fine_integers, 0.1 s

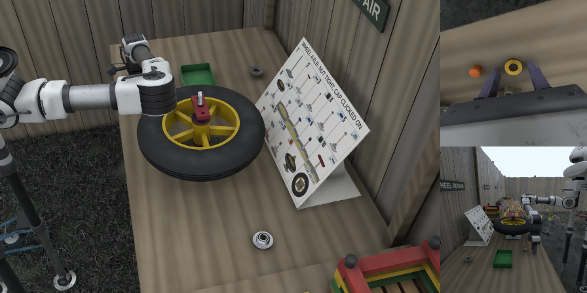R 558 291 821, 0 0 -100, -4 100 0, 54. Base. Camera 577 -919 1823, 14 69 -71, 98 -19 1
55849,29100,82117,-702,31385,31,5384,0,0,0

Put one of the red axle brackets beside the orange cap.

56005,28790,86047,-705,31395,33,5384,-10,4,2
